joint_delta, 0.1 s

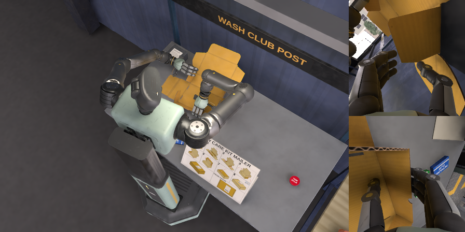R joints 78 21 -110 93 -71 15 -14, 357 -72 54, -46 7 -89, -88 5 46, 61, tips 0 -73 147, 23 5 146, 0 6 146, -23 7 146. L joints 55 32 -84 51 -24 59 -11, 619 79 102, 7 -98 -20, 71 19 -68, 44, tips 0 32 145, 23 -30 146, 0 -30 147, -23 -30 146. Torso joints 817. Base. Camera -398 -545 1864, 34 30 -89, 48 -87 -11

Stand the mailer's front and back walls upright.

R489486490456498532465501t500486493i500486492m500486492r500484492 L489509506516501495500501t500500500i500500500m500500500r500500500 T499 B500500500
